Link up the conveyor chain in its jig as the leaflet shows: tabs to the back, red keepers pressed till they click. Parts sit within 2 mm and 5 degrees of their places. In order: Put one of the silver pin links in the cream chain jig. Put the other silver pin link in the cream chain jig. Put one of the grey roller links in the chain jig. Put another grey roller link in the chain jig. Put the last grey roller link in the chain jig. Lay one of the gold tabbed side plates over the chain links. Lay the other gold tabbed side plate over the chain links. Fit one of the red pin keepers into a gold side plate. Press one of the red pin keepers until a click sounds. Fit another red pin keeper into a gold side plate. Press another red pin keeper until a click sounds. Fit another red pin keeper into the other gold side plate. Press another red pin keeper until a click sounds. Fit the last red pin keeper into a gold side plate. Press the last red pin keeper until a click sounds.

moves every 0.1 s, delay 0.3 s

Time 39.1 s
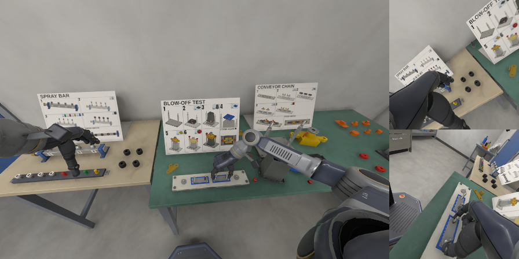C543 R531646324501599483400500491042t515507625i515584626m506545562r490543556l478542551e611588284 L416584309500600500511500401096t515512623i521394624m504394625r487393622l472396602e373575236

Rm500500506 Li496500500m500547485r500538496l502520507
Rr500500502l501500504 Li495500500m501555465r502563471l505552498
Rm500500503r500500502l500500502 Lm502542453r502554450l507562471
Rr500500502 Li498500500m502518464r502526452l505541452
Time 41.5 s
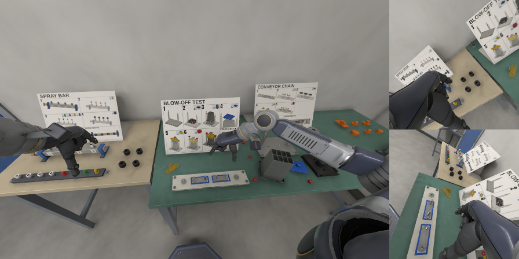C543 R530619335497600491406500535063t515494625i515600626m506544574r490541566l478539560e616572282 L416584309500600500511500401072t515512623i515394624m506457575r490460566l479461560e373575236

R499491512503517498500
R499491512503517498500e497477505
R499491511502517498500
R499491511502515498500
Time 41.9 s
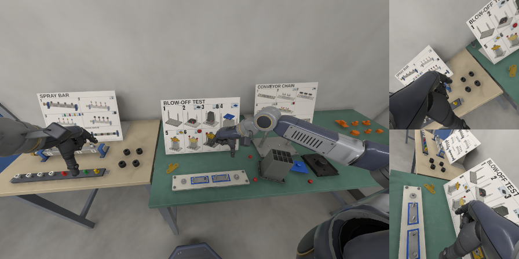C543 R530615341497600496419500559063t515494625i515600626m506544574r490541566l478539560e616564282 L416583309500600500511500401072t515512623i515394624m506457575r490460566l479461560e372575236

R499491511502510499500
R499493508501506500500
R500497504
hold
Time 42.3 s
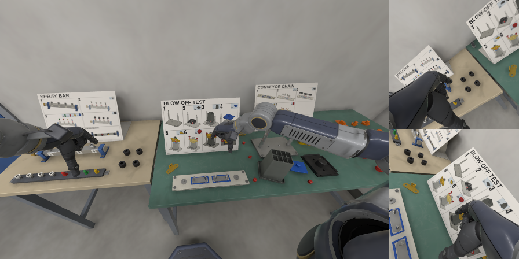C543 R530612346500600500435500576063t515494625i515600626m506544574r490541566l478539560e614556285 L416584309500600500511500401072t515512623i515394624m506457575r490460566l479461560e373575236

hold
R500499498
B500501498
B498504493
B496509486
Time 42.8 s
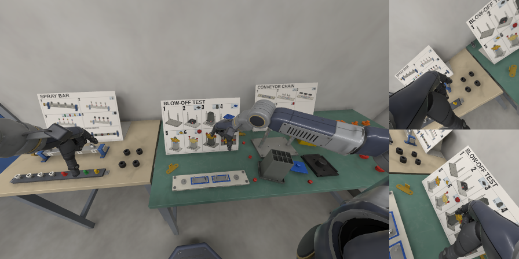C543 R529611348500600500437500578063t515494625i515600626m506544574r490541566l478539560e613554286 L416584309500600500511500401072t515512623i515394624m506457575r490460566l479461560e373575236

B494514478
B493518470
B491523463
B489527457
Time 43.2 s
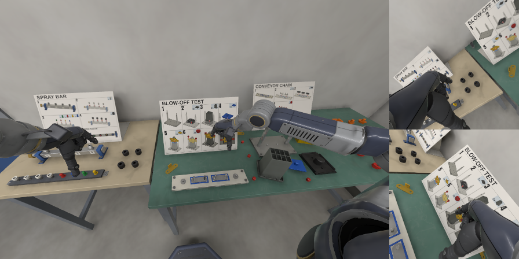C543 R529611348499600500437500578063t515494625i515600626m506544574r490541566l478539560e612554286 L416584309500600500511500401072t515512623i515394624m506457575r490460566l479461560e372575235

B488531450
B487534444
B486538438
B485541434
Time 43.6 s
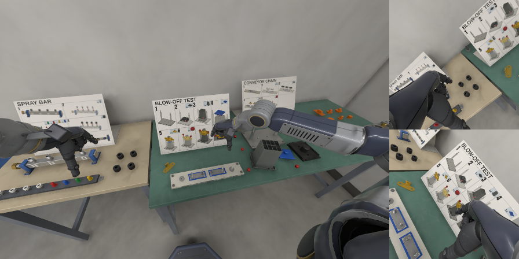C543 R529611348500600500437500578063t515494625i515600626m506544574r490541566l478539560e613554286 L416584309500600500511500401072t515512623i515394624m506457575r490460566l479461560e372575236

B484544430
B483546426
B483548423
B483549420
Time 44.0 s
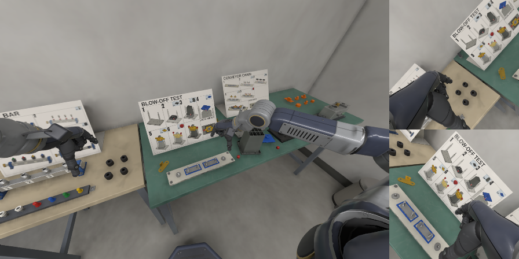C543 R529611348499600500437500578063t515494625i515600626m506544574r490541566l478539560e613554286 L416584309500600500511500401072t515512623i515394624m506457575r490460566l479461560e372575236

B482550419
B482551418
B482551418
B482550418
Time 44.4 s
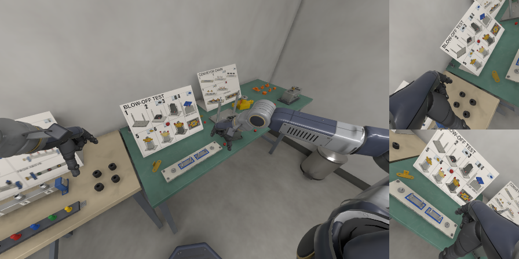C543 R529611348500600500437499578063t515494625i515600626m506544574r490541566l478539560e613555287 L416584309500600500511500401072t515512623i515394624m506457575r490460566l479461560e372575237

B482550420
B483549422
B484547425
B484544428
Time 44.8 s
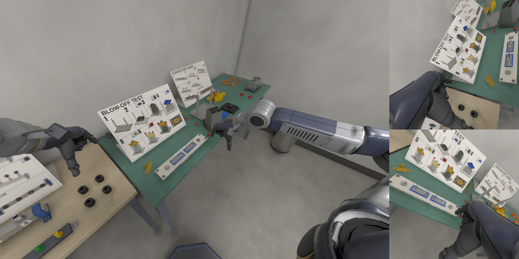C543 R529611348500600500437500578063t515494625i515600626m506544574r490541566l478539560e613555287 L416584309500600500511500401072t515512623i515394624m506457575r490460566l479461560e373575237

B484542432
B485539437
B487536442
B488532448
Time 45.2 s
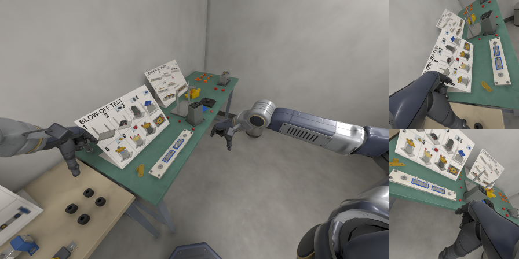C543 R529611348500600500437500578063t515494625i515600626m506544574r490541566l478539560e613555287 L416584309500600500511500401072t515512623i515394624m506457575r490460566l479461560e373575237

B489528454
B490524461
B492520467
B494515475
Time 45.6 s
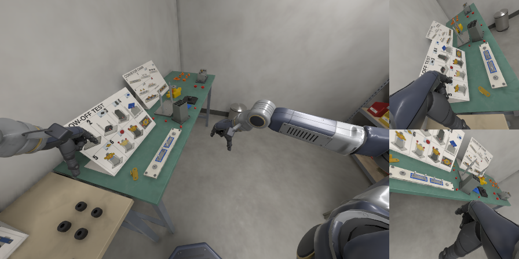C543 R529611348500600500437500578063t515494625i515600626m506544574r490541566l478539560e613555284 L416584309500600500511500401072t515512623i515394624m506457575r490460566l479461560e372575238

B496510482
B497506490
R502500500
hold
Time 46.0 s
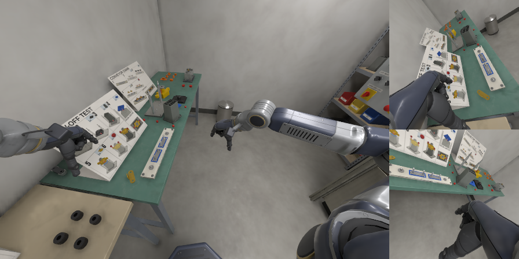C543 R529611348500600500437500578063t515494625i515600626m506544574r490541566l478539560e613555287 L417584309500600500511500401072t515512623i515394624m506457575r490460566l479461560e373575237

hold
hold
hold
R500489497500501500500 L490500493t500498501i500502501
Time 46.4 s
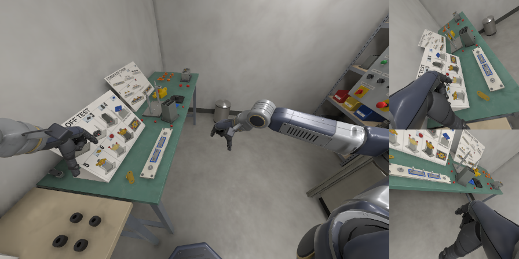C543 R529611348500600500437500578063t515494625i515600626m506544574r490541566l478539560e613554287 L416584309500600500511500401072t515512623i515394624m506457575r490460566l479461560e373575236

R501479496500502500500 L478500487500499500500t500495501i500504501
R501472495500502500500 L467501482500498500500i500505501
R501469495500502500500e500497499 L459502479500498500500t500494502i500504501
R501473496500502500500e499501501 L454506479500498500500t500487503i500510502m500500498r500500498l500500498
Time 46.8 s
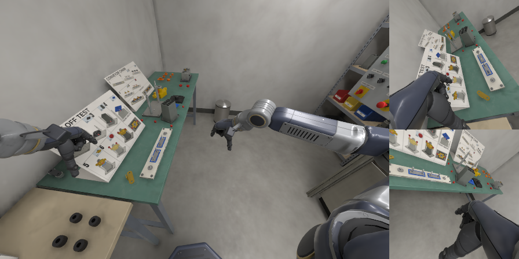C543 R529609348500600500438500578063t515494625i515600626m506544574r490541566l478539560e613554286 L415584308500600500511500401071t515512623i515395624m506457575r490460566l479461560e373576234

R501481498500502500500e499503503 L453509482500498500500t500496501i499500500m500500499r500500499l500500499e511518469
R501490499e499503503 L453513487500498500500t500489502i500507501m500500498r500500498l500500498e511517475
Re499501502 L453517490500498501500t500481502i500515501m500500497r500500497l501500497e511517482
R501499499 L454522494500498501500t500478501i501521501e510516488
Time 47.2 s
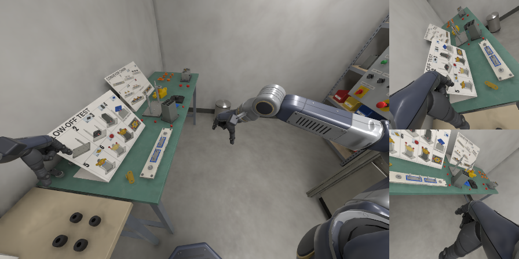C543 R530598347500600500440499580063t515494625i515600626m506544574r490541566l478539560e614551285 L400585301500600500513500401060t515506625i516404627m506457574r490460566l479461560e376585220

L455525498500498501500t500513497i500486497m500500502r500500502l500500502e509517495
L458528502500498501500t500514499i500487499m500500502r500500502l500500502e509523507
L461530506500498501500t500507497i499493497m500500503r500500502e508522512
L463533510500498500500t500503498i500497498r500500502l500500501e505515511
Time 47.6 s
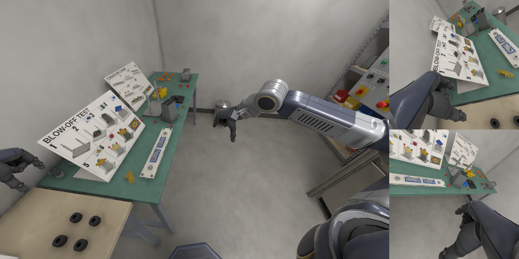C543 R530594347500600500441500581063t515494625i515600626m506544574r490541566l478539560e613552286 L377593296501600500517500401030t515485628i516423629m506457571r490460562l479461556e381592211

L465535513500498500500t500509498i500490498e503510509
L467535514501497501500i500488499r500500501
L468534515
L471533514500498501500
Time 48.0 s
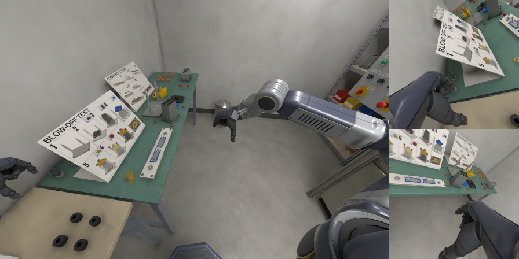C543 R530594347500600500441500581063t515494625i515600626m506544574r490541566l478539560e614552285 L358607298501600500519499402045t515495626i515412627m506457574r490460565l479461559e384600215

L475529513500498501500
L481521510501498501500
L487514507
L494506504
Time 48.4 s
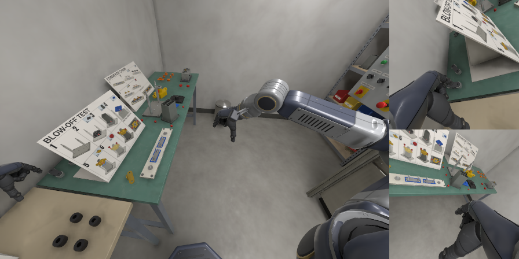C543 R530594346500600500441499581063t515494625i515600626m506544574r490541566l478539560e614552285 L344623305501600499523499403063t515506625i515400625m506457574r490460566l478461559e385604220

hold
L501498500
hold
hold
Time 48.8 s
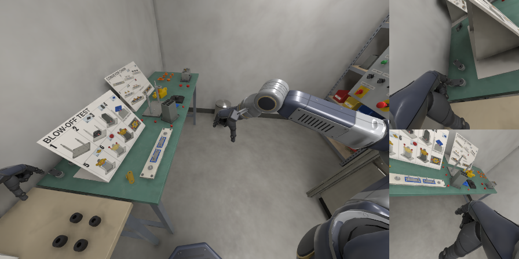C543 R530594346500600500441500581063t515494625i515600626m506544574r490541566l478539560e614552285 L337630308501600500524500403063t515506625i515400625m506457574r490460566l478461559e385604224

hold
R501500499
L502498499
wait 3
L498505507500499500500
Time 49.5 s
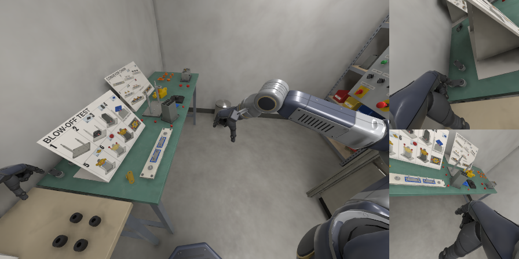C543 R530594346500600500441500581063t515494625i515600626m506544574r490541566l478539560e614552285 L338630308500600500524500403063t515506625i515400625m506457574r490460566l478461559e385604224

L496511516501498500500e498499510
L496516523502497501500e498500514
L495517526502496501500
L496516528502496501500
L496514529502496501500
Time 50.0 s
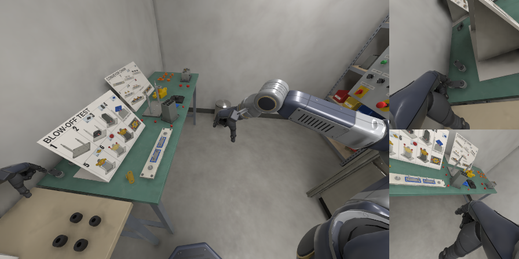C543 R530594346500600500441500581063t515494625i515600626m506544574r490541566l478539560e614552285 L336633312500600501526501403063t515507625i515400625m506457574r490460566l478461559e384604226

L498510531502496501500
L500506532502497501500
L502502532
L503499533
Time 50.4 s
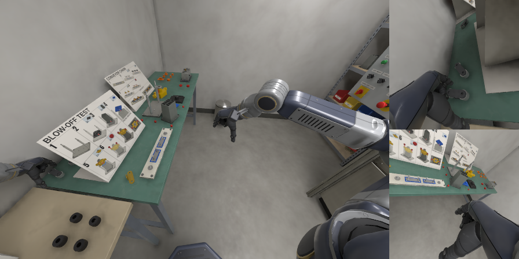C543 R530594346500600500441500581063t515494625i515600626m506544574r490541566l478539560e614552285 L334640324500600503531503405063t515507625i515400625m506457574r490460566l478461559e384604235

L504498533e498486528
L504498532
L503498526
L502498519
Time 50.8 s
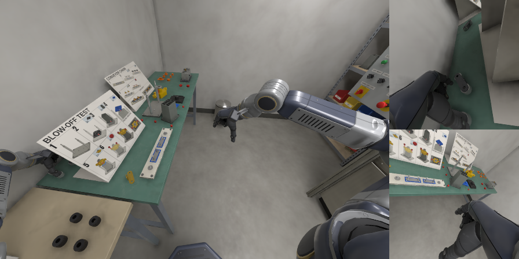C543 R530594346500600500441500581063t515494625i515600626m506544574r490541566l478539560e614552285 L334642339499600504534504406063t515507625i515400625m506457574r490460566l478461559e383601247

L501498509
hold
L501499499
hold
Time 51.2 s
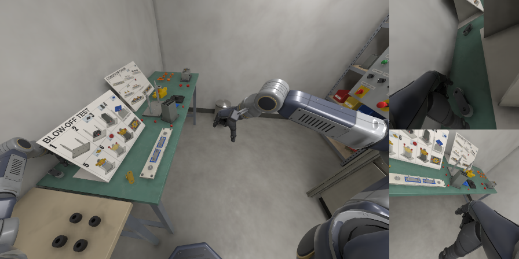C543 R530594346500600500441500581063t515494625i515600626m506544574r490541566l478539560e614552285 L335642351499600504534504406063t515507625i515400625m506457574r490460566l478461559e384596258

L501500499
L501503498500500501500
L501507498
L500511498
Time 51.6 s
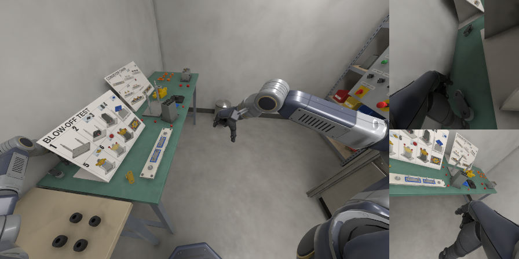C543 R530594346500600500441500581063t515494625i515600626m506544574r490541566l478539560e614552285 L335641352499600505534505406063t515507625i515400625m506457574r490460566l478461559e384595259

L500513499
L501511500
L501507499t500496500i500504500
L501503499i500505500
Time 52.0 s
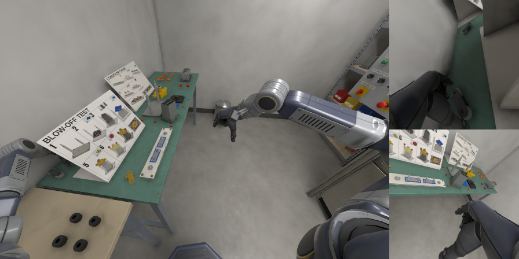C543 R530594346500600500441500581063t515494625i515600626m506544574r490541566l478539560e614552285 L335645352498600505534505406063t515507625i515400625m506457574r490460566l478461559e384597258

L501501499t500496500
Lt500497500i500504500
Lt500496500i500504500
Li500504500
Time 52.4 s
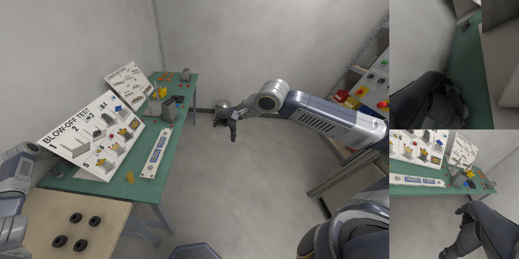C543 R530594346500600500441500581063t515494625i515600626m506544574r490541566l478539560e614552285 L335649352498600505534505406058t515503625i515404626m506457574r490460566l478461559e385598259

Lt500497500i500504500
Lt500502500i499500500
Lt500494500i500505500m500500499r500500499
Lt500487501i500512501m500500497r500500497l501499498
Lt500481500i501518500
Lm500500497r500500497l501499497
Li501518499m500500497r500500497
L501497499t501483500m500500497r500500497l500500498
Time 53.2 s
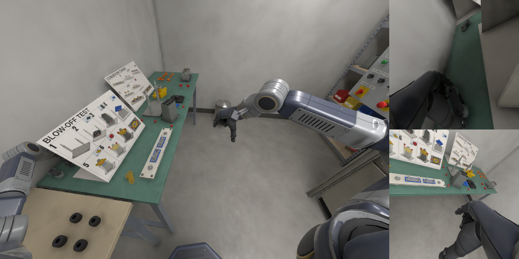C543 R530594346500600500441500581063t515494625i515600626m506544574r490541566l478539560e614552285 L335649352498600505534505406050t515498625i515410626m506457572r490460564l479460558e385598259

L501486499m500500497r500500497l500500498
L500475495i501517500m500500497r500500497l500500498
L498475479
L496482461t500482500m500500497r500499497l500499498e493506464
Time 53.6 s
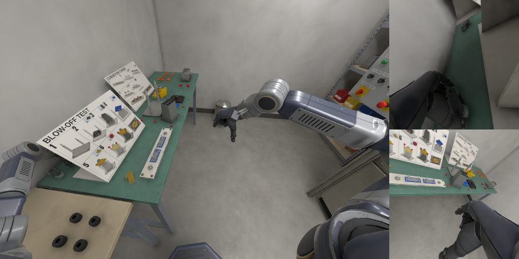C543 R530594346500600500441500581063t515494625i515600626m506544574r490541566l478539560e614552285 L336648352498600504534505406049t515498625i515411626m506457569r490460561l479460555e385598259

L495490450e496511458
L496493448e501513458
L502487451m500499498r499499499l500499498e503512461
L509477456e504508464
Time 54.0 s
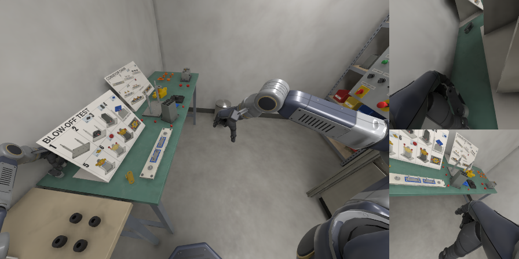C543 R530594346500600500441500581063t515494625i515600626m506544574r490541566l478539560e614552285 L334640340497600505534505406049t515498625i515411626m506457565r490459558l478459553e383599249

R502500500 L516468463e503503469
L522462468m500499500r500498499e502499474
L525460472e501497478
L527460475e500495481
